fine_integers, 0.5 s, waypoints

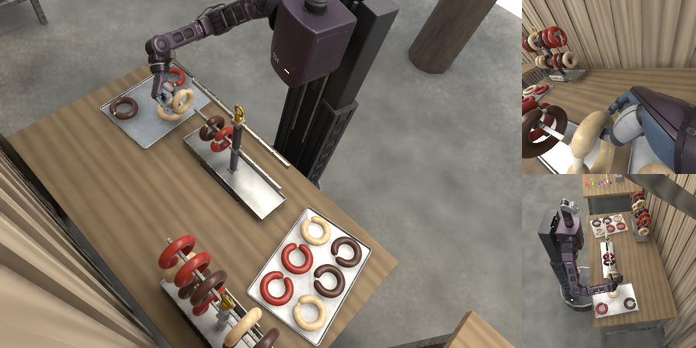R 413 -160 161, -36 71 -61, 93 35 -14, 10, tips 10 24 104, 14 55 105, 6 37 53, -9 36 47, -18 35 43. Base. Camera 693 633 1158, -35 -37 -86, -85 52 12
41343,-16001,16091,-13516,-18290,-5020,991,1044,2365,10379,1387,5485,10487,577,3746,5294,-873,3594,4720,-1839,3549,4251,0,0,0

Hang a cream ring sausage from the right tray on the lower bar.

41356,-15194,16310,-13360,-17366,-5218,0,1662,4148,9786,1579,3806,9883,579,3752,5294,-900,3551,4715,-1805,3550,4236,-5,9,-1
